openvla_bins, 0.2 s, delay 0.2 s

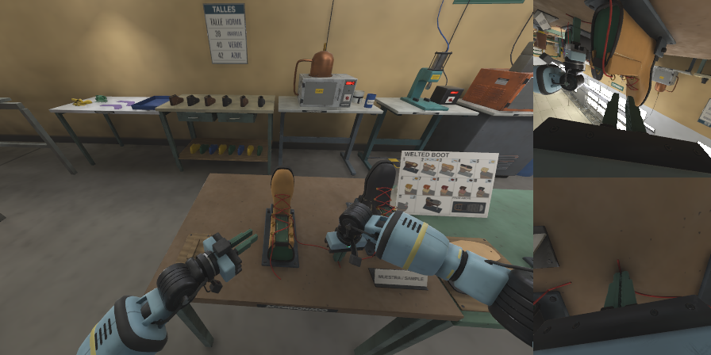R 251 282 628, -1 80 60, -100 5 -8, 2. L -46 172 520, 73 -33 60, -68 -45 58, 13. Base. Camera 614, 0 -80 -60

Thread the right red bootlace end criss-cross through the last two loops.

120 105 113 128 146 141 4 130 128 131 128 128 128 31 128 128 128
